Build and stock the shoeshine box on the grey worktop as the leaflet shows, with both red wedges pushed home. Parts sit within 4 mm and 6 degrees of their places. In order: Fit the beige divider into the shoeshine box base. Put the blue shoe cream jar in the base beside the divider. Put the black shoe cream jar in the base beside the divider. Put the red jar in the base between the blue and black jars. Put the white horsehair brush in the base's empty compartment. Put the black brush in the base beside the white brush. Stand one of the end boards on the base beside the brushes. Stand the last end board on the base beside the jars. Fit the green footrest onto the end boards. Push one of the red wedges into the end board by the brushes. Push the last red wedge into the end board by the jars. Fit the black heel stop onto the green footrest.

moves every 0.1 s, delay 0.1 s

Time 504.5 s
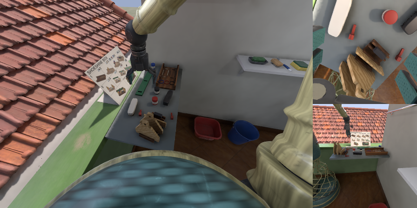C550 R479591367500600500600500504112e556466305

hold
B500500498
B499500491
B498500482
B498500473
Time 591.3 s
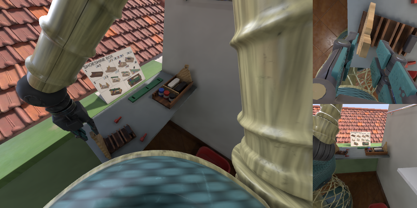C550 R427605299500600500580500560032e521473310

R501527500e483507502
R500525500e484507501
R500523500e485507501
R500516500e489505501
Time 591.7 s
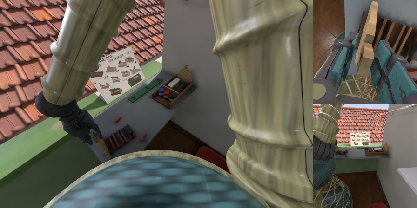C550 R427617298500600500580500560032e513476311

R500510500e493504501
R500505500e498504504
R500502500e502505507
Re502503505
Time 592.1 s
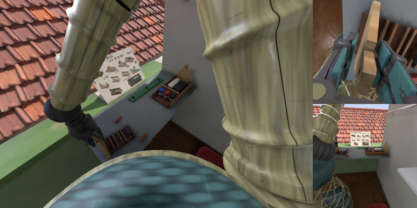C550 R427622299500600500580500560032e510479312

hold
hold
R500500500500500500475
hold
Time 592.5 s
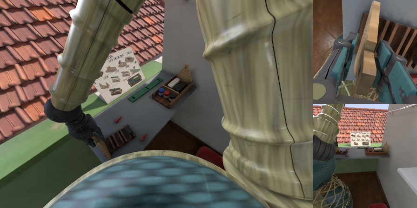C550 R427622299500600500580500560032e511479313

hold
hold
hold
hold
R500492499
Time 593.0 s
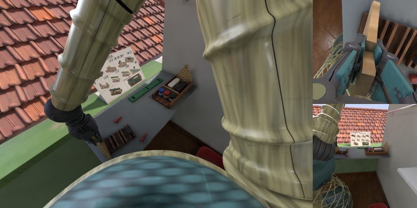C550 R427623299500600500580500560012e511479313

R501482500
R506474505
R512471512500499500500e531494506
R521475523500498499500e540497513
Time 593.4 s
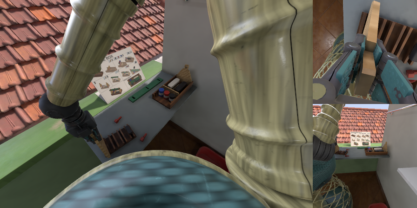C550 R428616299500600500580500560012e516477313

R530482533499498499500
R534488537499497499500
R535491537500497499500
R535494537500497499500e542506513
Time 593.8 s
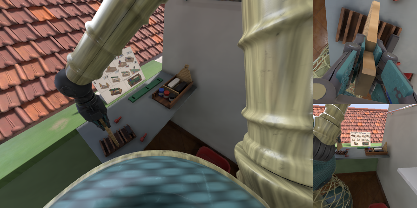C550 R439607312500600499578501563012e535477319

R534496537500497499500e542509514
R535498538500498499500e540510512
R535498538500497499500e539509510
R535497538500497499500e538510508
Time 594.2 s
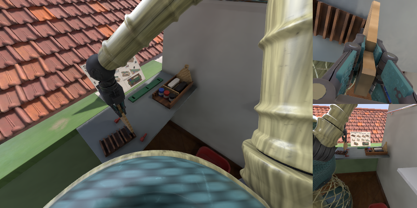C550 R455605328501600498575501566012e554480324

R535498538500497499500e537511506
R535498538500497499500e536511505
R535498538500497499500e534511505
R535497538500497499500e533512504
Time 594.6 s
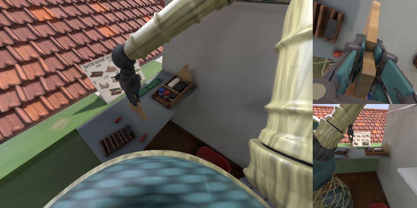C550 R471604345502600497572501570012e572485327

R535498537500497499500e531513503
R534498538500498499500e529513502
R534498538500498499500e527513502
R535499538500497499500e525514502
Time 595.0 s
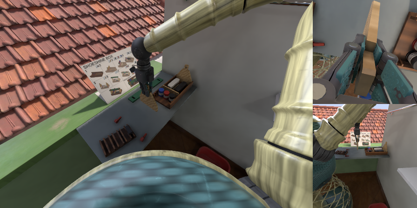C550 R486603362502600497569501573012e587491329

R534501537500497499500e523513502
R532503535500497499500e520513502
R529505532e516513503
R519507522501499499500e510510503
